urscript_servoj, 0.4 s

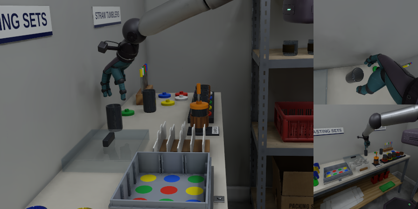R joints -47 99 -70 61 64 37 40, 708 111 123, -1 0 -100, 77 -64 0, 75, tips 15 2 125, 24 92 126, 6 92 125, -10 41 66, -21 39 59. Torso joints 899. Base. Camera 374 1251 385, 16 -95 -25, -99 -16 -5
servoj([-0.8224, 1.7259, -1.2265, 1.0609, 1.1085, 0.6445, 0.7062])
rq_move(56)
set_thumb([0.015, 0.002, 0.125])
set_index([0.024, 0.092, 0.126])
set_middle([0.006, 0.092, 0.125])
set_ring([-0.010, 0.041, 0.066])
set_little([-0.021, 0.039, 0.059])
set_torso([0.899])
set_base([0.000, 0.000, 0.0000])

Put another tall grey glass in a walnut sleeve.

servoj([-0.8031, 1.7699, -1.2566, 0.9856, 1.0821, 0.6717, 0.8113])
rq_move(55)
set_base([0.000, 0.000, -0.0001])
